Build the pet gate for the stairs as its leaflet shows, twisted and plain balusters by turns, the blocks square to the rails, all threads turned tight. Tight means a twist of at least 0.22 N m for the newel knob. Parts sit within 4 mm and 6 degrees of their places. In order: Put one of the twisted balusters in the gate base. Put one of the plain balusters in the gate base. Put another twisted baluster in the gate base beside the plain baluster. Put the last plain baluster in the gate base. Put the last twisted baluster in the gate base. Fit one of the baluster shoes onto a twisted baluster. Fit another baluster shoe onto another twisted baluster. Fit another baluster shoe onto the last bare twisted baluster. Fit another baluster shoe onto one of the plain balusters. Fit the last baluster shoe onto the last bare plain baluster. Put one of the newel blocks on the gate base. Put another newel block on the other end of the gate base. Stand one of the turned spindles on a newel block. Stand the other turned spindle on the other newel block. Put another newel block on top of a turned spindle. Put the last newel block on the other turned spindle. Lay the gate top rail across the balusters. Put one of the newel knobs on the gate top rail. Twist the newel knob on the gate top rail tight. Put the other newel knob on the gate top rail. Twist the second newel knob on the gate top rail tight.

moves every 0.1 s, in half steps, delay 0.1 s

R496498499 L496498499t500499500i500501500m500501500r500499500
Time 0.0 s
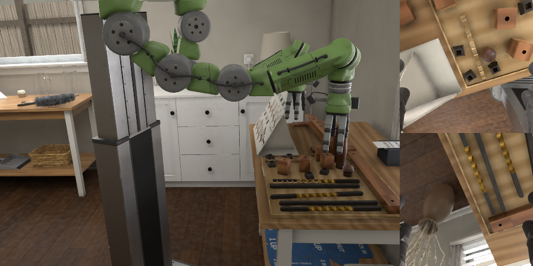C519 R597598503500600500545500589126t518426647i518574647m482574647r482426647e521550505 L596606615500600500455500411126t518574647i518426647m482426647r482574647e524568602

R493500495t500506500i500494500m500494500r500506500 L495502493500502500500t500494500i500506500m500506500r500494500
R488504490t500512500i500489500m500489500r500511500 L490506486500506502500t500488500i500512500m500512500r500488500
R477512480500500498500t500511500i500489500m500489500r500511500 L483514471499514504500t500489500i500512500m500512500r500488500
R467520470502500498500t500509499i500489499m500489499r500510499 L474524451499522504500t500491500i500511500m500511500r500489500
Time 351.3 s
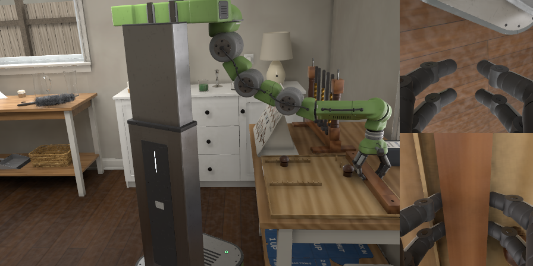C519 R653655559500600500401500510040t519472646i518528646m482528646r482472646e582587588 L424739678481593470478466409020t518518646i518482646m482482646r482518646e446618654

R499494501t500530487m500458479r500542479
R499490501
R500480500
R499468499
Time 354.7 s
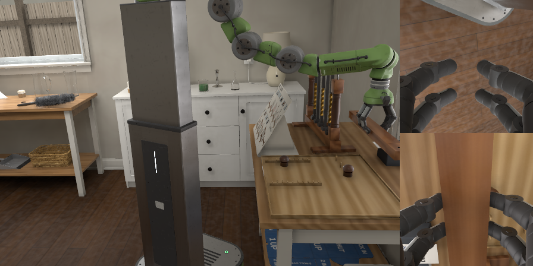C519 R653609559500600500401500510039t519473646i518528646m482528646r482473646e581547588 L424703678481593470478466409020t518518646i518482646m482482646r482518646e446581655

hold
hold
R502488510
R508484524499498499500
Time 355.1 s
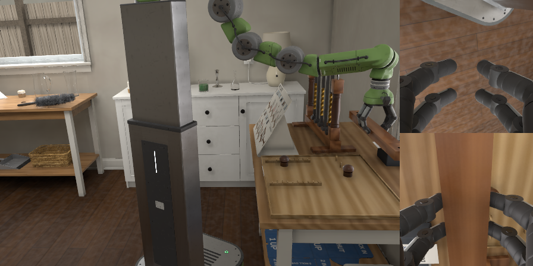C519 R653609559500600500401500510039t519473646i518528646m482528646r482473646e581547588 L424703678481593470478466409020t518518646i518482646m482482646r482518646e446581654

R517476546496498499500
R525468564494498500500
R530458583494498500500
R531454595
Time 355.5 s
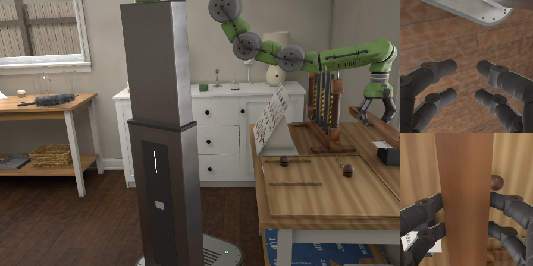C519 R658604570500600497400500509039t519473646i518528646m482528646r482473646e583546592 L424703678481593470478466409020t518518646i518482646m482482646r482518646e446581654

R530452599497500500500
R524450600
R520448598499502501500
R516444597
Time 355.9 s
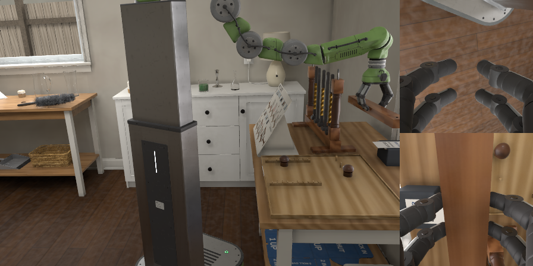C519 R665595591500600495400500509039t519473646i518528646m482528646r482473646e588542602 L424703678481593470478466409020t518518646i518482646m482482646r482518646e446581654

R513442597503500500500
R510444597
R510444597504500498500
R507442597503498497500
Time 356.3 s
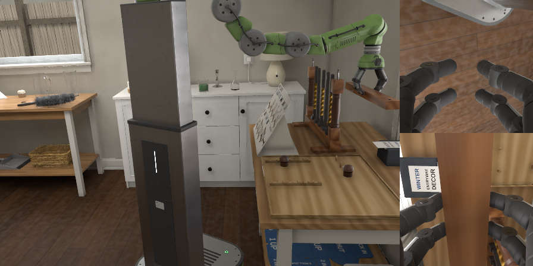C519 R668584612499600496400500509039t519473646i518528646m482528646r482473646e592536611 L424703678481593470478466409020t518518646i518482646m482482646r482518646e446581654

R502442598503496497500
R498442599503496497500
R493444598504496496500
R490446598504496496500
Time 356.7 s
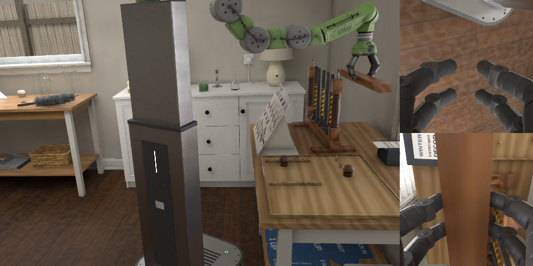C519 R669573634502600498400502507039t519473646i518528646m482528646r482473646e594529621 L424703678481593470478466409020t518518646i518482646m482482646r482518646e446581654

R486448599503496494500
R483448600501494496500
R476450598503494497500
R474450599503496497500
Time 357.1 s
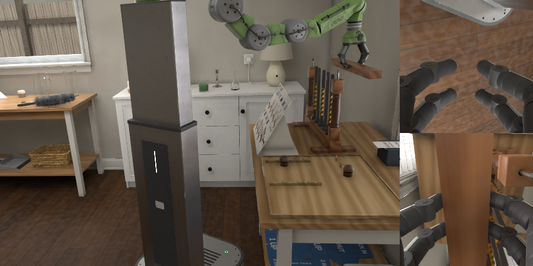C519 R667563655505600499400505503039t519473646i518528646m482528646r482473646e594524632 L424703678481593470478466409020t518518646i518482646m482482646r482518646e446581654

R466454597503496497500
R462456596503496497500
R456462596503498500500
R452470595502500504500
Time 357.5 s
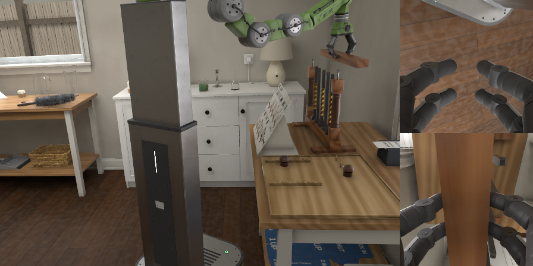C519 R661555676507600501400507501039t519473646i518528646m482528646r482473646e591518642 L424703678481593470478466409020t518518646i518482646m482482646r482518646e446581654

R452484584500502506500
R456500568499502507500
R467514544499502507500
R478520523500502506500
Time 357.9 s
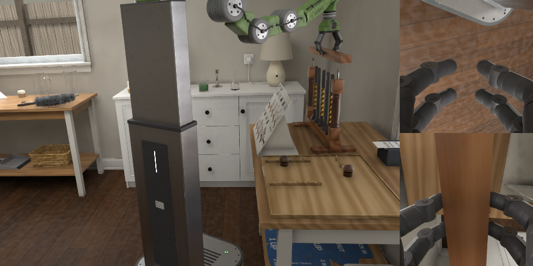C519 R652554693502600500400502502039t519473646i518528646m482528646r482473646e589514652 L424703678481593470478466409020t518518646i518482646m482482646r482518646e446581654

R488516507
R494510500
R497502497
hold
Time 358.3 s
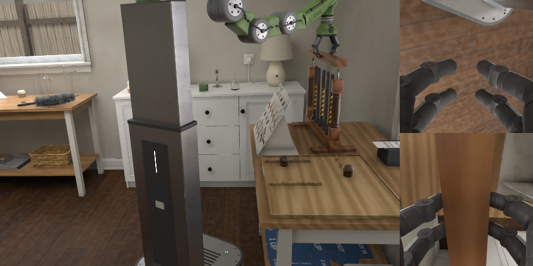C519 R650558695500600500400500503039t519473646i518528646m482528646r482473646e588516654 L424703678481593470478466409020t518518646i518482646m482482646r482518646e446581654

hold
hold
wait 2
R493494496
hold
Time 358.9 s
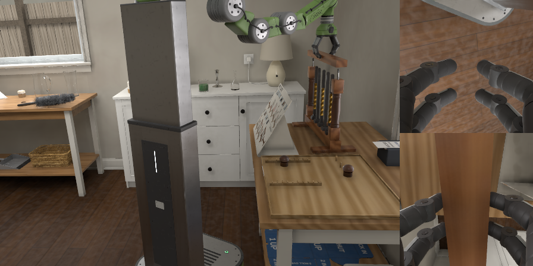C519 R650558695500600500400500502039t519473646i518528646m482528646r482473646e588516654 L424703678481593470478466409020t518518646i518482646m482482646r482518646e446581654

hold
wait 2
R496496499
R497500500
R497504500500502500500
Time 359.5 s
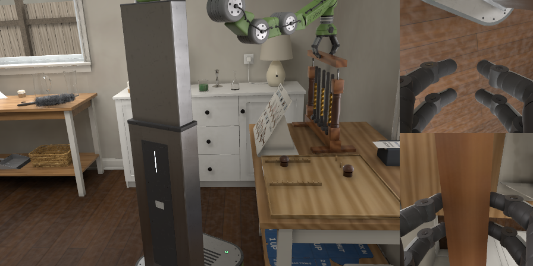C519 R650558695500600500400500502039t519473646i518528646m482528646r482473646e588517653 L424703678481593470478466409020t518518646i518482646m482482646r482518646e446581654

R497506500
R496506499
R496506499
R496506499
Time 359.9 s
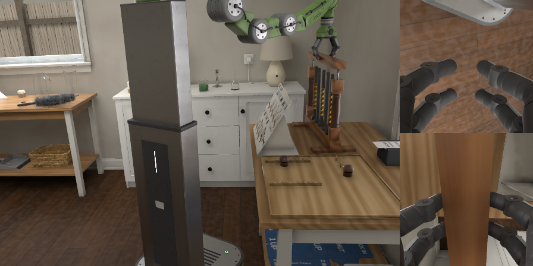C519 R650560695500600500400500503039t519473646i518528646m482528646r482473646e588518653 L424703678481593470478466409020t518518646i518482646m482482646r482518646e446581654

R496506499
R496504499
R496502499
hold
